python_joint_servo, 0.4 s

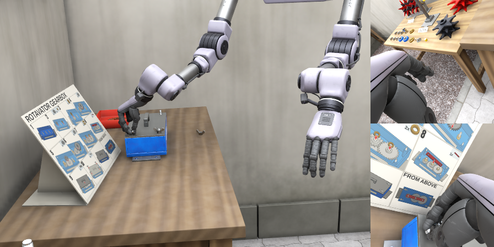R joints 28 5 48 -34 -73 92, 551 -424 918, 1 -1 -100, 9 -100 1, 0, tips 7 37 123, 20 42 120, 5 61 126, -12 43 56, -28 40 51. L joints 19 -3 70 -4 -53 1, 597 244 930, 0 0 -100, -100 0 0, 96, tips 15 12 123, 26 -105 124, 5 -106 125, -16 -106 122, -40 -102 103. Torso joints 648. Base. Camera 1641 519 1369, -80 -52 -29, -53 85 -5
right.servo_j([0.485, 0.085, 0.833, -0.600, -1.279, 1.613])
right.gripper.move(0.000)
right.move_thumb(0.007, 0.037, 0.123)
right.move_index(0.020, 0.042, 0.120)
right.move_middle(0.005, 0.061, 0.126)
right.move_ring(-0.012, 0.043, 0.056)
right.move_little(-0.028, 0.040, 0.051)
left.servo_j([0.334, -0.058, 1.230, -0.070, -0.918, 0.024])
left.gripper.move(0.096)
left.move_thumb(0.015, 0.012, 0.123)
left.move_index(0.026, -0.105, 0.124)
left.move_middle(0.005, -0.106, 0.125)
left.move_ring(-0.016, -0.106, 0.122)
left.move_little(-0.040, -0.102, 0.103)
torso.move(0.648)
base.move(0.000, 0.000, 0.000)

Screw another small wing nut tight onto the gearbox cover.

right.servo_j([0.483, 0.090, 0.836, -0.591, -1.296, 1.617])
right.gripper.move(0.001)
right.move_thumb(0.006, 0.037, 0.123)
right.move_index(0.020, 0.043, 0.120)
right.move_middle(0.005, 0.062, 0.126)
right.move_little(-0.027, 0.040, 0.051)
left.servo_j([0.331, -0.059, 1.233, -0.070, -0.918, 0.024])
